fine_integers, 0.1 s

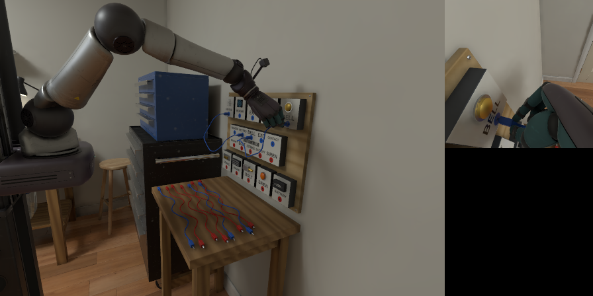R 731 -203 374, 69 18 -70, 0 -97 -25, 0, tips 13 36 124, 16 56 126, 6 44 71, -10 40 63, -21 40 57. Base. Camera 201 -785 456, 46 86 -23, 89 -46 4
73081,-20280,37357,-27010,1364,-10757,0,1342,3611,12402,1597,5560,12619,615,4364,7122,-979,4014,6325,-2097,3971,5750,0,0,0

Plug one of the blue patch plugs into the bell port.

74197,-19716,37529,-26958,1312,-10815,0,1563,4417,12226,1798,4466,12302,613,4362,7018,-982,4116,6234,-2086,3962,5692,0,0,0
